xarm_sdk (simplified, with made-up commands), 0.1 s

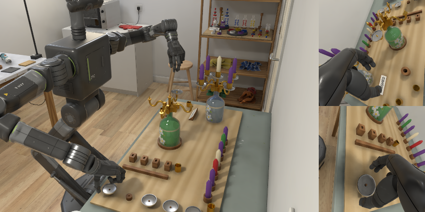R 339 -394 814, 0 0 -100, 50 87 0, 74, tips 15 2 125, 24 91 126, 6 91 126, -10 41 66, -21 39 60. L 379 256 1057, 0 0 -100, -64 76 0, 47, tips 14 -16 124, 24 -78 125, 6 -77 125, -10 -40 66, -21 -39 60. Base. Camera 805 -1046 1571, -32 82 -48, 93 36 -2
right.set_servo_cartesian([339.4, -394.0, 814.4, 179.9, 0.0, 150.1])
right.set_gripper_position(658)
right.move_thumb(15.3, 1.8, 124.6)
right.move_index(24.1, 91.0, 125.6)
right.move_middle(6.5, 91.2, 125.5)
right.move_ring(-9.7, 40.6, 66.3)
right.move_little(-21.1, 39.5, 60.0)
left.set_servo_cartesian([378.8, 256.3, 1056.8, 180.0, 0.0, -139.9])
left.set_gripper_position(413)
left.move_thumb(14.4, -15.8, 124.1)
left.move_index(23.7, -77.5, 125.5)
left.move_middle(6.4, -77.3, 125.4)
left.move_ring(-9.8, -40.0, 66.1)
left.move_little(-21.1, -38.9, 59.7)
base.move(0.0, 0.0, 0.0)

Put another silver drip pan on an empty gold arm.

right.set_servo_cartesian([339.3, -395.7, 812.2, 180.0, 0.1, 150.1])
right.set_gripper_position(656)
right.move_thumb(15.4, 1.9, 124.7)
right.move_index(24.0, 91.2, 125.6)
right.move_middle(6.4, 91.4, 125.5)
right.move_little(-20.8, 39.5, 60.1)
left.set_servo_cartesian([378.9, 256.4, 1056.7, 180.0, 0.0, -139.9])
left.set_gripper_position(411)
left.move_thumb(14.5, -15.9, 124.1)
left.move_index(24.0, -78.0, 125.4)
left.move_middle(5.9, -77.8, 125.4)
left.move_ring(-10.0, -40.7, 65.6)
left.move_little(-20.9, -38.9, 59.7)
